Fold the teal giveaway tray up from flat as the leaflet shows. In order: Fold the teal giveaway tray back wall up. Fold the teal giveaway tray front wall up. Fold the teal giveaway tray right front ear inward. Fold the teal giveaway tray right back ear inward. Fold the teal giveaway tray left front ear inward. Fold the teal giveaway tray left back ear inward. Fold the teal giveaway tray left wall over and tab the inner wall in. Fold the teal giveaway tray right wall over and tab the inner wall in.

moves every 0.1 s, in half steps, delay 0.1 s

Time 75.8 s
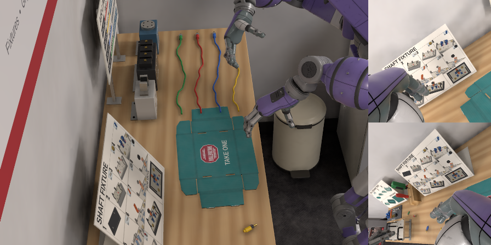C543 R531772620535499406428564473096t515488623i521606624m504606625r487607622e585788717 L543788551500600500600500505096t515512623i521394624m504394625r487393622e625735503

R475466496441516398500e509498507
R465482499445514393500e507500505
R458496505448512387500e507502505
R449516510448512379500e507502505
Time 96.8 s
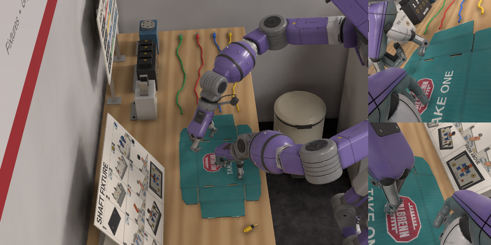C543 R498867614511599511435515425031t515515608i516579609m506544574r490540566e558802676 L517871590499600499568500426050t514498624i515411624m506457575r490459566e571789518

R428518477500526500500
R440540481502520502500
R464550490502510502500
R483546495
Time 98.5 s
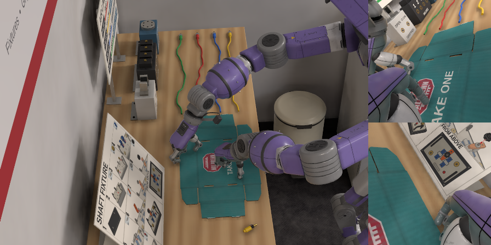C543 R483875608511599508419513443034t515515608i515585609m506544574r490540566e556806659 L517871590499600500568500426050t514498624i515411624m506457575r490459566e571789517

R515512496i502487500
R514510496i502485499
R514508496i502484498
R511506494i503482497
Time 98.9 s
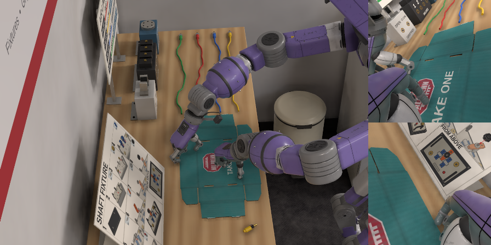C543 R483874608511599508419514443035t515515608i514587611m506544574r490540566e556806660 L517871590499600500568500426050t515498624i515411624m506457575r490459566e571789517

R511504494i503480496
R511502494i503479495
Ri503479494
R511504492i504478493
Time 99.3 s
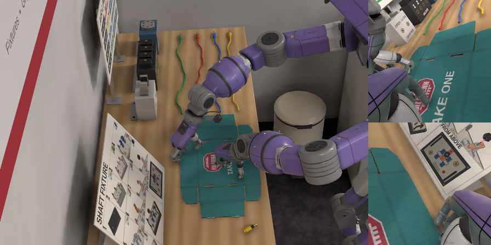C543 R483874608512599509419515443035t515515608i514586611m506544574r490540566e556806660 L517871590499600500567500426050t515499624i516412624m506457575r490459566e571789517

Ri504478493 Li499507501
Ri504478493
Ri504478492
R513504490 Li498506500
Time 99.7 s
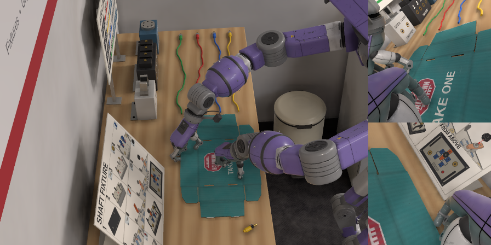C543 R483873609512599509419515443034t515515608i515583610m506544574r490540566e556805660 L517871590499600500567501426050t514499624i516412624m506457575r490459566e571789517

R513502490i504478492 Li498505500
R513498490i504479492 Li497504500
R515498490i504479492
R515498492i504479492 Li497503500
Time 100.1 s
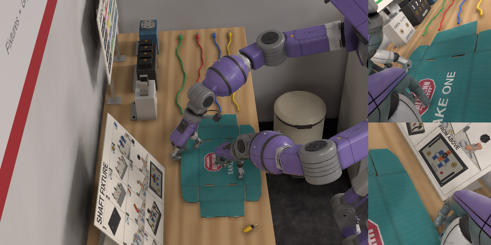C543 R483872609512599509419515444032t515515608i515581609m506544574r490540566e556805660 L517871591499600500567501426049t514499624i516413624m506457575r490459566e571789517

R515498492i504479492
R517498489
R517498489 Li497502501
R519498491 Li498501501
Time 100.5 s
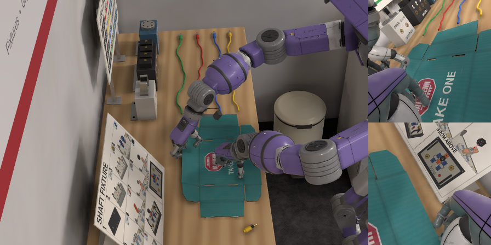C543 R483870609512599509419515444031t515515608i516578608m506544574r490540566e556804661 L517871590500600500567500426049t514499624i515413624m506457575r490459566e571789517

R519500491i503483494
R519504493i503485496 Li498500500
Ri502488498
Ri501492500 Li498500500
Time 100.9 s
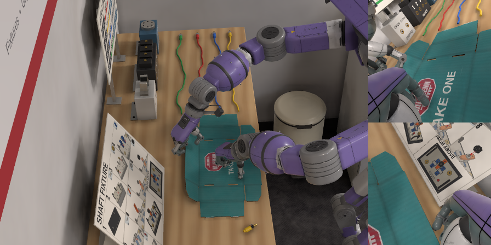C543 R485866608511599508419514443027t515515608i517571604m506544574r490540566e555802663 L517871590499600500567501426049t514498624i514413624m506457575r490459566e571789517

Ri501494501 Li499500500
Ri500496503 Li499499500
Ri500498504
Ri500500505
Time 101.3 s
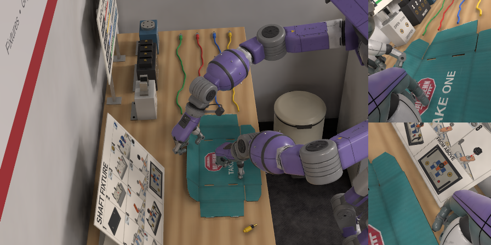C543 R485866608511599508419514443027t515515608i518569603m506544574r490540566e555802664 L517871590499600500567500426048t514498624i515412624m506457575r490459566e571789517

Ri500501505
Ri500499503 Li499499501
Ri501497501 Li499498501
hold
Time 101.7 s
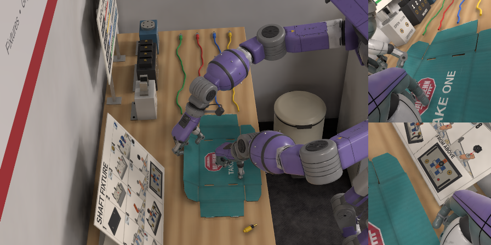C543 R485867609511599508419514443032t515515608i515580611m506544574r490540566e556802664 L517871590499600500567500426049t514498624i515412624m506457575r490459566e571789517

hold
Ri502492498 Li499497500
R512506496i502491498
R518500499
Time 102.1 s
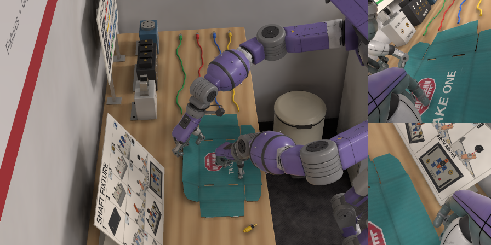C543 R485867608511599509419514443033t515515608i515582611m506544574r490540566e556802664 L517871590499600500567501426048t514498624i515412625m506457575r490459566e571789517

R522496501503498493500i502490497
R522498501506498489500i502489497 Li498496499
R522500501506496489500i502488497
R524504500506496489500i502487498
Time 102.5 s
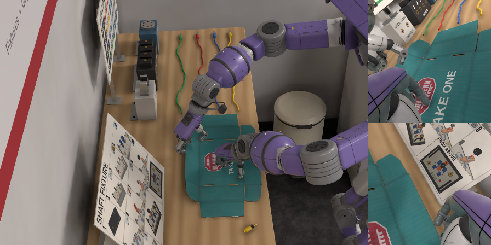C543 R488864609514599510419517443034t515515608i515583609m506544574r490540566e556800666 L517871590499600500567501426048t514497624i515412624m506457575r490459566e571789517

R527506502508498487500i502487498
R527510504508498487500i502488499
R523510504i501496501
R516502501502498498500i499507502e503488516
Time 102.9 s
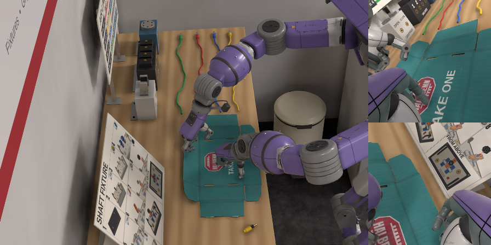C543 R494863609520597514421524443027t515515608i517571607m506544574r490540566e556799667 L518871590500600499567500426048t514496623i515410624m506457575r490459566e571789517

R516506499498492502500i498509502
R517510503497484505500
R517514505495478505500
R515514506493476505500 Li499498501
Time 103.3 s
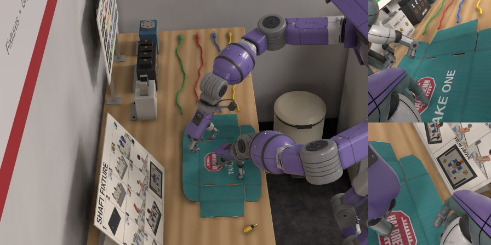C543 R499863609517597515425523438031t515515608i516578609m506544574r490540566e556798672 L518871590500600499567500426048t514496623i515410623m506457575r490459566e571789517

R513516508493480505500
R516518512495484505500
R515518518
R512518524498498498500
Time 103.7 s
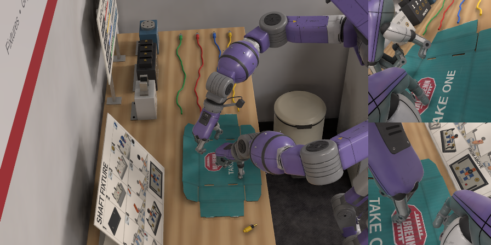C543 R503866611510599512434516426032t515515608i516579609m506544574r490540566e559800680 L518871590499600500567500426048t514496623i515411624m506457575r490459566e571789517

R510520527
R508518525
R503514516
hold
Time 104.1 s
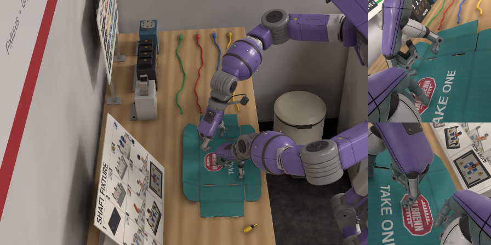C543 R506868616510599511435515426032t515515608i516579609m506544574r490540566e562802686 L518871590499600500567501426048t514497623i515411624m506457575r490459566e571789517

hold
hold
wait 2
R492504501 Li499497499
hold
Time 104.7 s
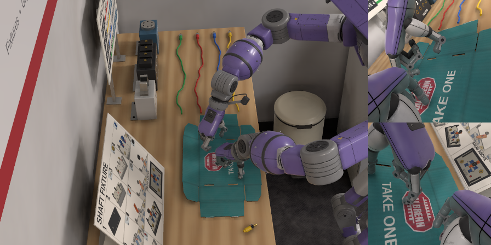C543 R507869617511599511435516426032t515515608i516579609m506544574r490540566e562802686 L518871590499600500567501426048t514497623i515411624m506457575r490459566e571789517

hold
hold
R489476498500502500500 Li498498500
R479452493500506500500e493468493
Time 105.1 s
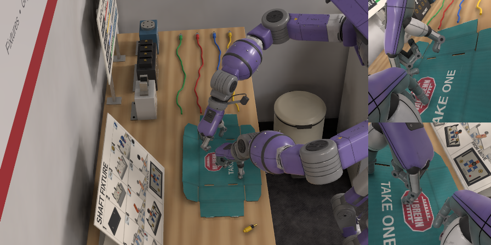C543 R506869617511599511435516426032t515515608i516579609m506544574r490540566e562802686 L518871590500600499567500426048t514496623i515410623m506457575r490459566e571789517

R457462485500514500500 Li498498501
R436488478502520500500
R427502473500524498500 Li499498501
R425506473500524500500
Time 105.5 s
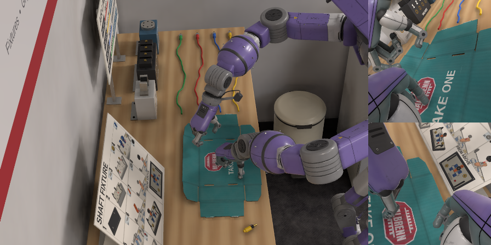C543 R499862614511599511428516432032t515515608i516579609m506544574r490540566e559798680 L518871590499600500567500426048t514496623i515411624m506457575r490459566e571789517

R428520479500520500500
R435534484500514500500
R458556490500508502500
R483566497
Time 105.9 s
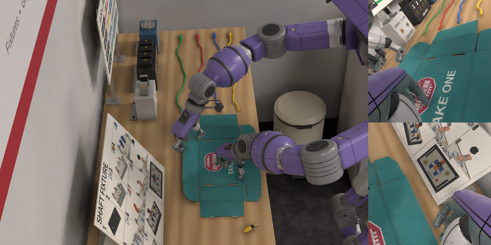C543 R484864609514599508419516444032t515515608i516579609m506544574r490540566e555801662 L518871590499600500567501426048t514496623i515411624m506457575r490459566e571789517

R504550501
R516520501e500498528
R520494501
R520478499
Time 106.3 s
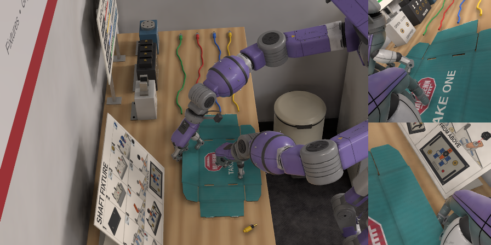C543 R485873609513599508418515445032t515515608i516579609m506544574r490540566e556805661 L517871590499600500567501426048t514497623i515411624m506457575r490459566e571789517

R518474499 Li499497499
R520476501
R522480501500492498500
R523484502500484498500i501496499
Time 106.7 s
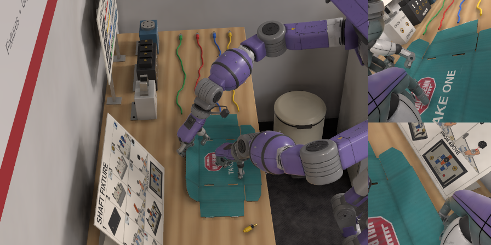C543 R490868609513599508418515445033t515515608i515582610m506544574r490540566e556801669 L517871590500600500567500426048t514497623i515411624m506457575r490459566e571789517

R523490502500478498500i501495498
R525494502500474500500i501494498
R525500502500472500500i501493498
R525506504500476498500 Li499498501
